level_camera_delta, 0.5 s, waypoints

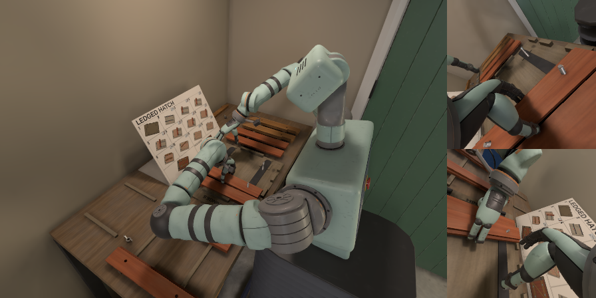R 24 591 825, -1 100 0, -95 -1 -32, 70, tips 13 -2 105, 18 81 105, 3 81 105. L 25 673 707, -4 100 -8, -53 -9 -84, 53, tips 13 -5 104, 18 -70 106, 3 -70 105. Base. Camera 713, 1 60 80, 100 -1 0

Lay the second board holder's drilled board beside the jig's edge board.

R501500501500500500501t500500500i500500500m500500500 L501500501500499500507t500504500i500496500m500497500 B500500500
